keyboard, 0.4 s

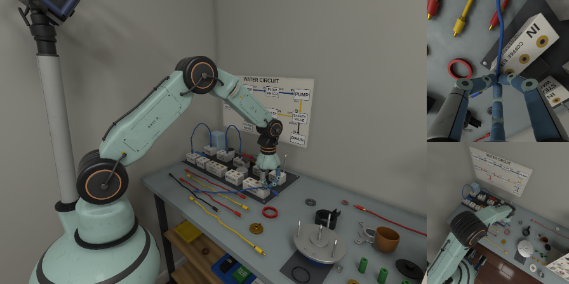R 194 522 789, 0 100 -1, 62 0 79, 6, tips 0 -11 146, 9 5 145, -11 5 146. Base. Camera 590, -2 38 93, 100 5 0

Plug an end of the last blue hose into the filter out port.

> z19 thumb 0 -3 1 index 1 1 0 middle -2 1 1
